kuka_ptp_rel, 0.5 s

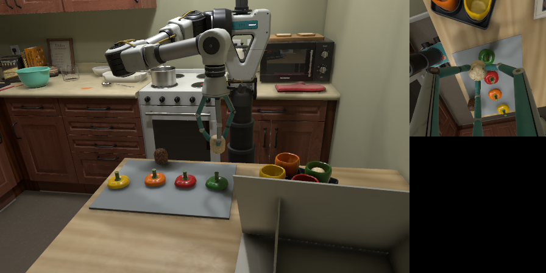R joints 74 40 -74 121 82 -101 129, 498 -111 155, 0 0 -100, 62 -78 0, 39, tips 0 -26 198, 23 14 199, -22 13 199. Torso joints 454. Base. Camera 1356 -89 544, -91 -7 -40, -5 100 -4

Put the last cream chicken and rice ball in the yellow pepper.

PTP_REL {A1 2.01, A2 -16.11, A3 -3.62, A4 -15.32, A5 -2.49, A6 1.45, A7 -10.04}
GRIP(24.4)
